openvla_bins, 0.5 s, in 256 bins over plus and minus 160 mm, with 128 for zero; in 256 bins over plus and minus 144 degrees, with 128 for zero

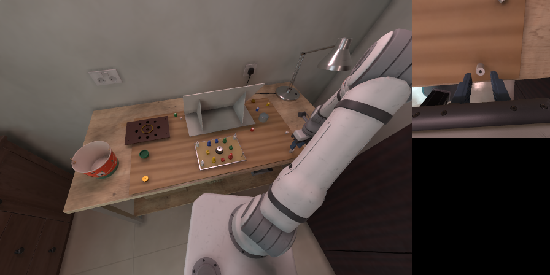R 465 45 775, 0 59 81, 97 -18 14, 32. Base. Head 5 54. Camera 1543, 0 -59 -81

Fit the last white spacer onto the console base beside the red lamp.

127 139 143 128 128 128 74 128 128 128 128 128
